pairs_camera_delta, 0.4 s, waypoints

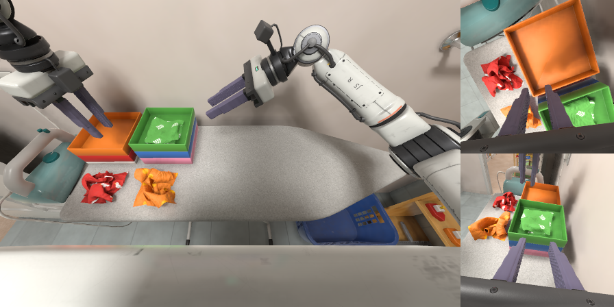R -50 -130 434, -82 33 47, 0 -82 57, 44. L -353 -69 420, 0 58 82, 23 -80 56, 30. Base. Head 0 55. Camera 1343, 0 -57 -82

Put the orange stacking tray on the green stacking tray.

R: position x=+0 y=+0 z=+0 grip=-1 | L: position x=-44 y=+29 z=+12 rotation rx=+0.2 ry=-7.0 rz=-9.2 grip=-3 | base forward=+0 left=+0 turn_left=+0.0 | head pan=-0.1 tilt=-0.1
